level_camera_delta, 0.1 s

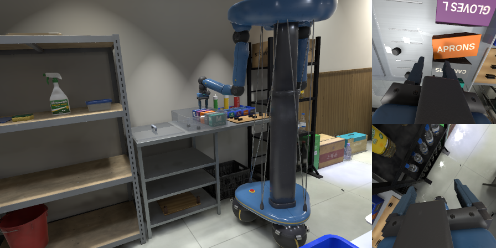R 1003 180 2024, 18 91 38, 90 0 -43, 94. L 125 289 1860, -3 100 6, 96 1 27, 47. Base. Camera 1234, -2 22 98, 100 7 0

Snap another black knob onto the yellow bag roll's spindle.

R500500500 L477518450496495499500 B500500500
